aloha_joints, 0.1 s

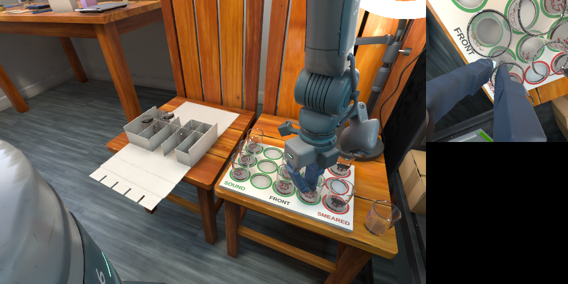R joints -10 67 97 -9 11 111, 580 89 484, 10 -1 -99, 99 -5 10, 8. Torso joints 32. Base. Camera 249 -139 901, 31 72 -62, 90 -44 -7
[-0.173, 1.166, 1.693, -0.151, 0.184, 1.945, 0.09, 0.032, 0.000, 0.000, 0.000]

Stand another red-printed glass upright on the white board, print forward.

[-0.173, 1.170, 1.688, -0.149, 0.187, 1.944, 0.26, 0.032, 0.000, 0.000, 0.000]
